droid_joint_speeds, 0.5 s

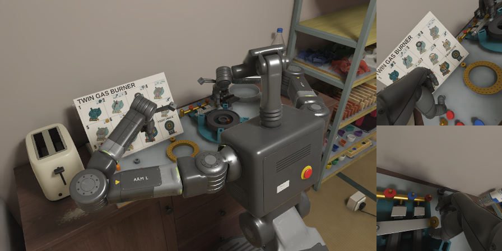R joints 99 39 -86 100 53 -93 88, 586 -198 83, 0 0 -100, 87 -49 0, 45, tips 16 12 125, 24 71 126, 6 71 126, -10 41 66, -21 39 60. L joints 107 75 -75 132 82 -78 44, 422 252 168, 0 0 -100, -97 26 0, 16, tips 17 -25 107, 18 -69 107, 7 -43 74, -10 -40 66, -22 -39 59. Torso joints 187. Base. Camera -425 557 847, 71 -40 -59, -53 -85 -5

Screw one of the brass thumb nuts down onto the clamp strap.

[0.00, -0.06, 0.00, -0.06, -0.01, 0.00, 0.00, 0.74, -0.004, 0.019, -0.001, 0.000, 0.000, 0.000, 0.000, 0.000, 0.000, 0.000, 0.000, 0.000, 0.000, 0.000, 0.000, 0.00, 0.00, 0.00, 0.00, 0.00, 0.00, 0.00, 0.83, 0.000, 0.000, 0.000, 0.000, 0.000, 0.000, 0.000, 0.000, 0.000, 0.000, 0.000, 0.000, 0.000, 0.000, 0.000, 0.000, 0.000, 0.000, 0.000]
